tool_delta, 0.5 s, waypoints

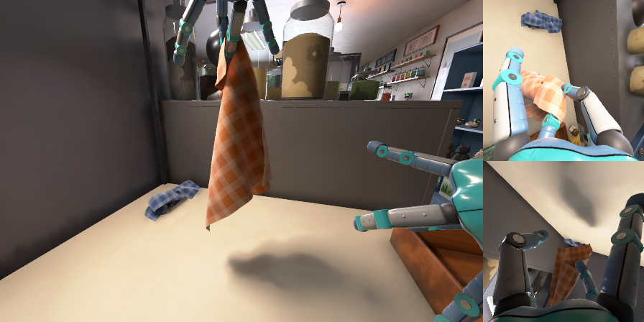R 168 130 182, -25 63 73, -97 -16 -20, 60, tips 0 -37 123, 95 0 110, 0 37 123, -93 0 112. L -22 -72 336, -10 78 62, -35 -61 71, 0, tips 0 5 125, 75 0 122, 0 -3 127, -83 0 119. Base. Head 17 17. Camera 316, 0 30 96, 100 0 0

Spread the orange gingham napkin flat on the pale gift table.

R489514508490476488501t500500500i502500498m500500500r497500497 L502498503500509484500t500482489i500500500m500528482r498500498 E500500
